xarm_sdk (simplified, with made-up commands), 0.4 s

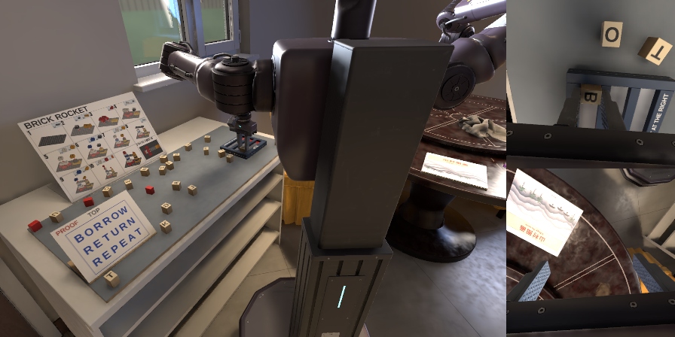R 399 -467 278, 0 0 -100, 0 100 0, 110. L 510 222 51, 0 1 -100, 58 81 1, 25. Base. Camera -506 201 582, 84 -2 -53, -3 -100 -1
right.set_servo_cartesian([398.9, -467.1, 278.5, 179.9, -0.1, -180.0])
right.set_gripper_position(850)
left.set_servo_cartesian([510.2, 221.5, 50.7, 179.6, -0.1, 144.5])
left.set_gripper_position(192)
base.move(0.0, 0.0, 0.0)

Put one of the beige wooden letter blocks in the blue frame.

right.set_servo_cartesian([398.8, -466.9, 278.7, 179.9, -0.1, -180.0])
left.set_servo_cartesian([508.4, 222.8, 50.8, 179.7, -0.5, 144.5])
left.set_gripper_position(308)
base.move(-0.1, 0.0, 0.0)
